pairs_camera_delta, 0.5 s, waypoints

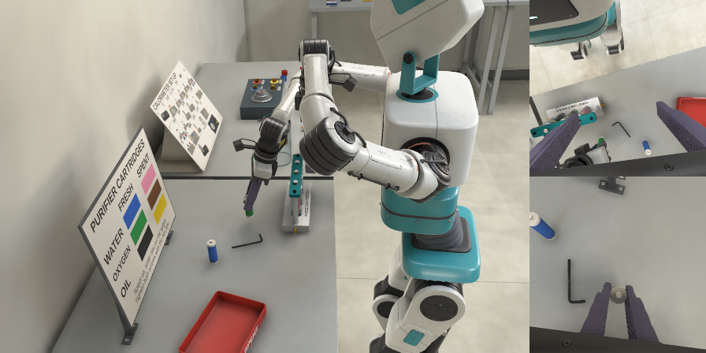R -50 81 1552, -28 81 52, -3 -55 83, 23. L 125 -58 1278, 6 83 56, -23 56 -80, 128. Base. Camera 995, -6 -83 -55

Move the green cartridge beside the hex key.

R: position x=+4 y=+25 z=+10 rotation rx=+0.0 ry=-0.2 rz=-0.2 grip=+19 | L: position x=+2 y=+8 z=-12 rotation rx=-0.6 ry=+0.3 rz=-0.2 | base forward=+0 left=+0 turn_left=+0.0
